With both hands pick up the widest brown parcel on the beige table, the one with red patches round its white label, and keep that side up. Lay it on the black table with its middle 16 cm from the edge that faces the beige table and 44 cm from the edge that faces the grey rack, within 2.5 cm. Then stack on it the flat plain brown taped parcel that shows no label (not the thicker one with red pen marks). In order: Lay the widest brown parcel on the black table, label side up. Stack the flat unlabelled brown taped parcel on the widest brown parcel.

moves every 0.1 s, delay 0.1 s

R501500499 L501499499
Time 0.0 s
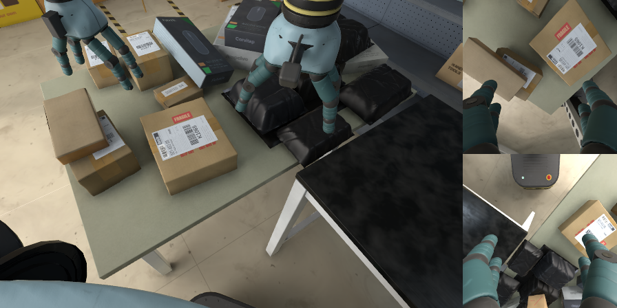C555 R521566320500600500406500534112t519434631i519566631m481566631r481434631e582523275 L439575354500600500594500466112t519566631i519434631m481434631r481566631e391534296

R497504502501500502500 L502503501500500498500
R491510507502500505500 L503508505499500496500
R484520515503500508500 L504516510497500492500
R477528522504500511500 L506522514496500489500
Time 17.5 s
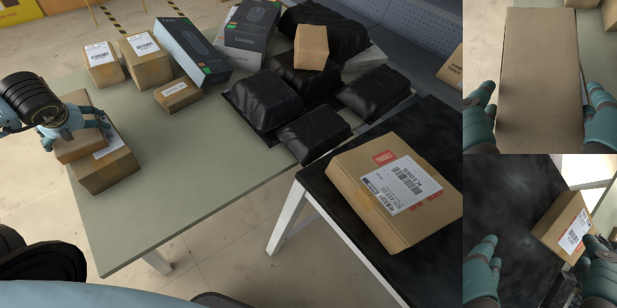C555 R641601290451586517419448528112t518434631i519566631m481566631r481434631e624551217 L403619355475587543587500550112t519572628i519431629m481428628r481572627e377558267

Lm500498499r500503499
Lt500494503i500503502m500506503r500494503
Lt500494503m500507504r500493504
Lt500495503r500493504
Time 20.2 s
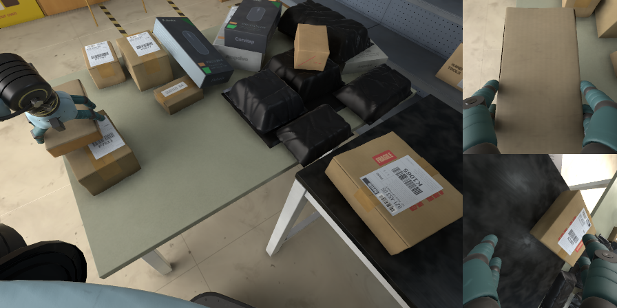C555 R641601290451586517419448529112t518434631i519566631m481566631r481434631e625551217 L403611355475587543587500550108t519561631i519437632m481431628r481568629e377558266

hold
L511497499501502500500
L523496499501505500500
L538493500501509500500
L549492501500512501500
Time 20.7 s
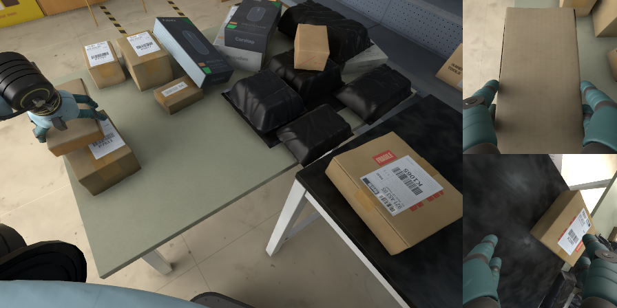C555 R641601290451586517419449529112t518434631i519566631m481566631r481434631e625551217 L406611355476587544588500548108t519561631i519437632m481431628r481568629e377557267

L559491501500515500500
L565491501500516500500t500486503m500512504r500489503
L567490501500517500500
L568490500500518500500
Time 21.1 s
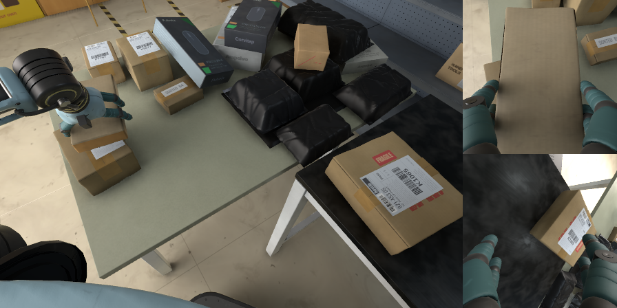C555 R641601290451586517419449529112t518434631i519566631m481566631r481434631e625551217 L424608355482587547594500535108t519561631i519437632m481431628r481568629e379554276

L569490500500518500500
Re501500501 L569491498500518499500e524480546
L569491495501517499500
L568493492501518499500
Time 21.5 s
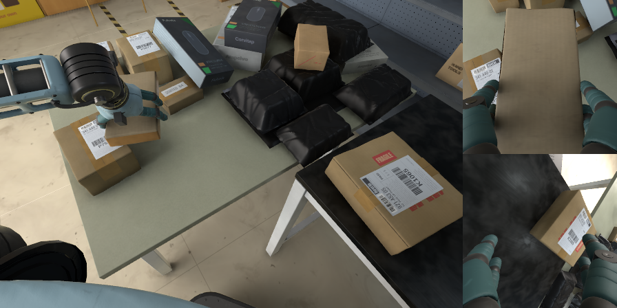C555 R641601290451586517419449529112t518434631i519566631m481566631r481434631e625551217 L447605355491587549599501515108t518561631i519437632m481431628r481567629e385548291

L568495487500518499500
L567497484500518499500i500521504r500491503e538483539
L567498481500518499500e541483537
L566498480500518500500e544484535
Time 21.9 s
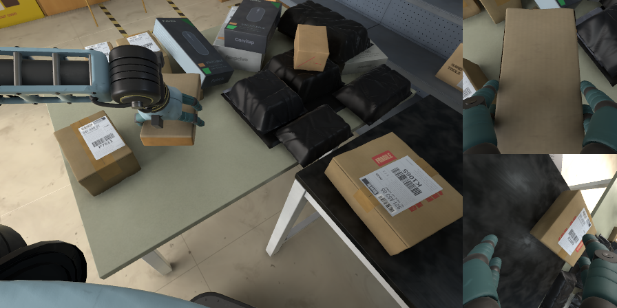C555 R641602290451586517419449529112t518434631i519566631m481566631r481434631e624552217 L469604352502587550600501496108t518561631i519437632m481431628r481567629e395543304

L566498480500518499500e546487532
L566499479500518499500e548489529
L566499479500518499500e551490526
L566499479500518499500
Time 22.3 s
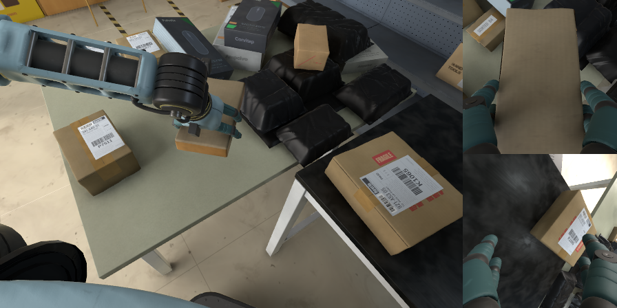C555 R641601290451586517419449529112t518434631i519566631m481566631r481434631e624552217 L491604345511587548597501476108t518561631i519437632m481431628r481567629e410537315

L566498479500518499500
L566499480501518499500
L566499480501518499500
L566500480500518499500
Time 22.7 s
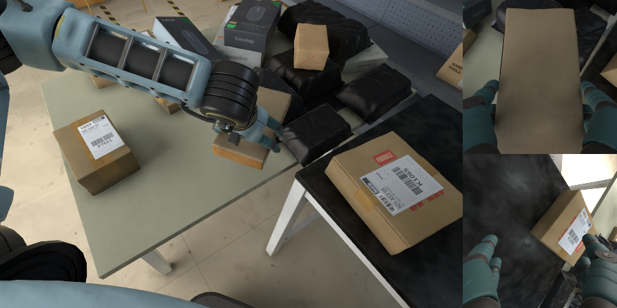C555 R640601290451586517419449529112t518434631i519566631m481566631r481434631e624551217 L513604338520587545590501457108t518561631i519437632m481431628r481567629e428535322

L566499479500518499500e554500505
L566500479500518498500
L566500479501518498500
L566501480501518498500
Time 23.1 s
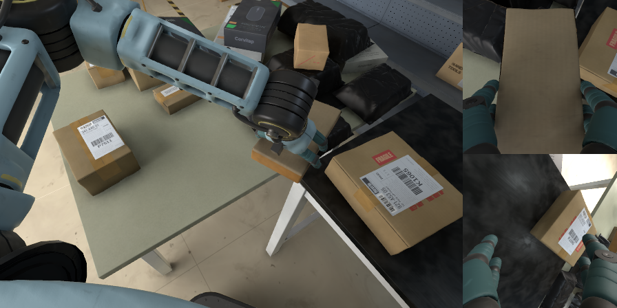C555 R640601290451586517419449529112t518434631i519566631m481566631r481434631e624551216 L535604331529587540580501440108t518561631i519437632m481431628r481567629e446536324

L566501480500518499500
L565501480500518499500
L565501480500518499500
L565501481501518498500
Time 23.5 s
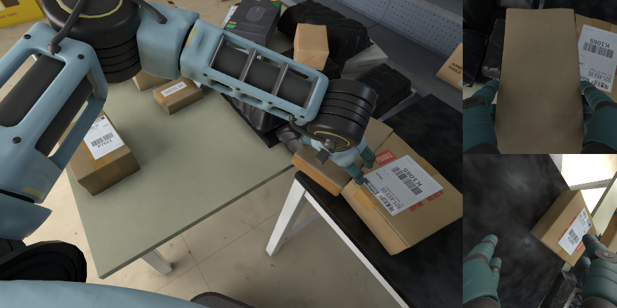C555 R640601290451586517419449529112t518434631i519566631m481566631r481434631e624551216 L556605324536587533566501425108t518561631i519437632m481431628r481567629e464539322

L561505482501517498500
L554508484501515498500
L542515487500512498500
L531521491500508498500
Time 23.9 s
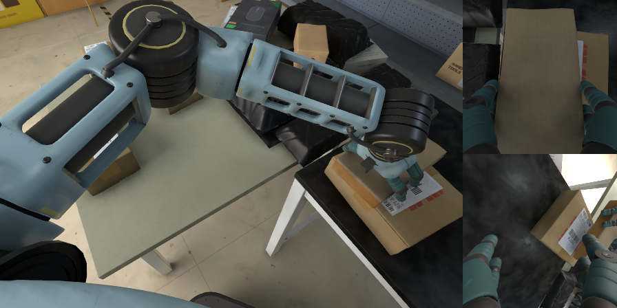C555 R640601290451586517419448529112t518434631i519566631m481566631r481434631e624551217 L577607317542587525551501414108t518561631i519437632m481431628r481567629e479544315

L519523495501505498500
L511521498501503499500
L504515500
L501510500
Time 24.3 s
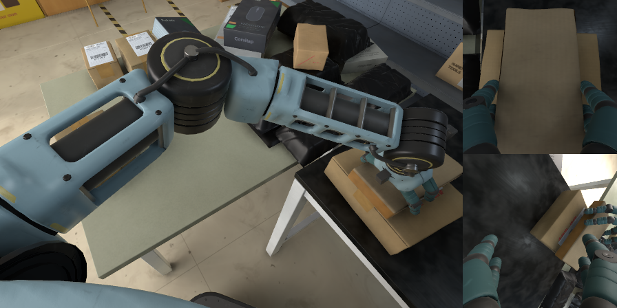C555 R640601290451586517419448528112t518434631i519566631m481566631r481434631e624551217 L586615315544587522544500410108t518561631i519437632m481431628r481567629e487550311

L499505500t500485503m500511504r500492503
L499502500
hold
hold
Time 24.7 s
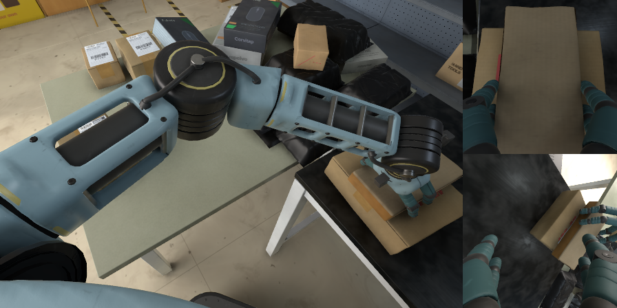C555 R640601290451586517419448528112t518434631i519566631m481566631r481434631e624551217 L587617315545587522543501410108t519561631i519437632m481431628r481568629e488551310

L499499500
hold
hold
hold
L499499499
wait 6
Lt500484503m500510504r500492503
hold
Lt500491502i500512503m500505502r500496502
Lt500499500i500501500m500501500r500499500
Lt500502500i500498500m500499500r500502500
Lt500504500i500496499m500497499r500504499
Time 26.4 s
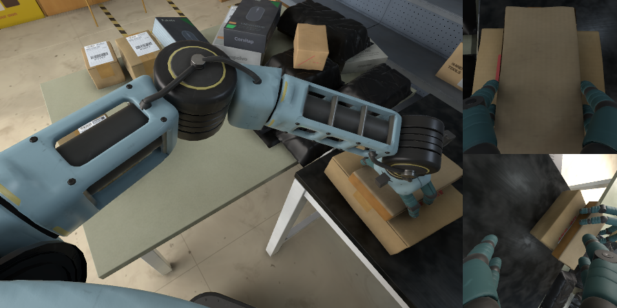C555 R640601290451586517419448528112t518434631i519566631m481566631r481434631e624551217 L587617315545587522543501410110t519562630i519436631m481429627r481569628e488551310

Lt500510497i500491496m500494497r500507497
Lt500514493i500487492m500491494r500510494
Lt500510495i500492495m500495497r500506496
Lm500499500r500502499
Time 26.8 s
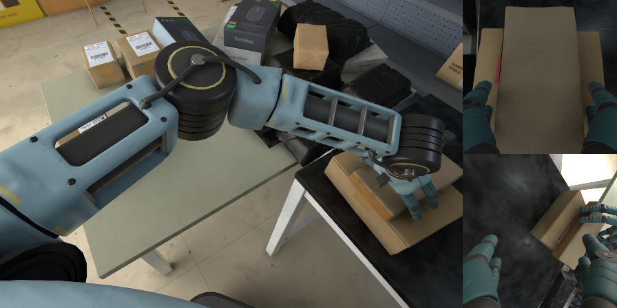C555 R640601290451586517419448528112t518434631i519566631m481566631r481434631e624551217 L587617315545587522543500410112t519574626i519426626m481422624r481577625e488551310

L498496499m500502502r500499501
L495490499r500498501
L491480497t500499500m500502501
L485468495
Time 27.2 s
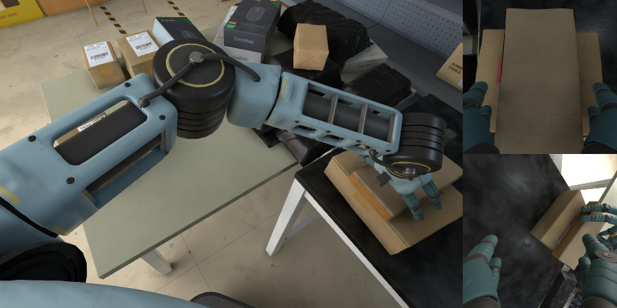C555 R640601290451586517419448528112t518434631i519566631m481566631r481434631e624551217 L586615314545587522543500410112t519577625i519424625m481423625r481577625e487551310

L475461493
L462459491
L453464490
L451470491
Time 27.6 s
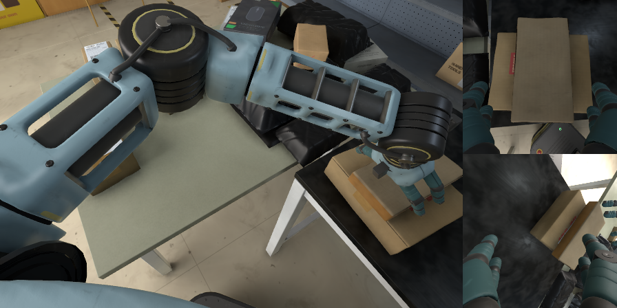C555 R640601290451586517419448528112t518434631i519566631m481566631r481434631e624551217 L578604313545587522543501410112t519576625i519424625m481424625r481576625e480543315

L456477492
L465483493
L475488495
L485494497
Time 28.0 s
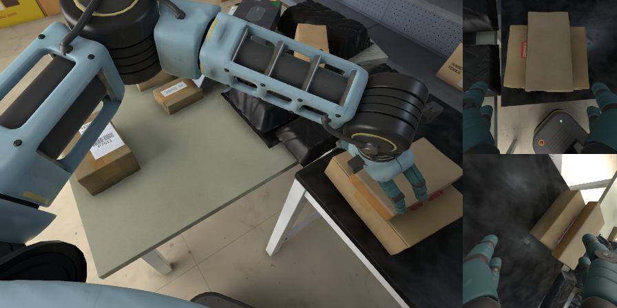C555 R640601290451586517419448528112t518434631i519566631m481566631r481434631e624552217 L565596310545586522543501410112t519576625i519424625m481424625r481576625e468537320

hold
L497499499
hold
hold
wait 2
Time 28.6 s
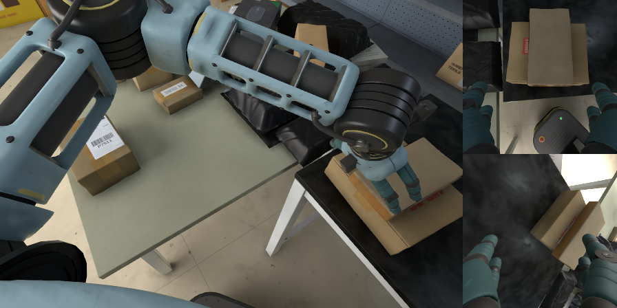C555 R640601290451586517419448528112t518434631i519566631m481566631r481434631e624551217 L562595310545587522543500410112t519576625i519424625m481424625r481576625e465536321

L498499499
hold
hold
L498499500
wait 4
